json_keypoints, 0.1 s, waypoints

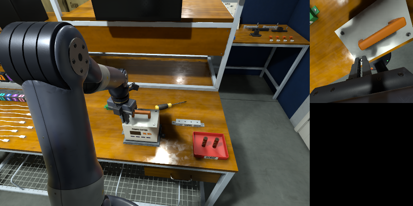R 459 19 148, -2 0 -100, -24 -97 1, 8. Base. Camera -9 -187 710, 72 11 -68, 13 -99 -3
{"arm": {"points": [461.5, 19.1, 268.3, 462.3, 32.4, 148.2, 455.5, 5.6, 148.4]}, "base": [0.0, 0.0, 0.000]}

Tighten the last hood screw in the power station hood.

{"arm": {"points": [461.1, 18.9, 268.8, 465.9, 26.6, 148.8, 452.7, 11.6, 148.9]}, "base": [0.5, -0.4, 0.000]}
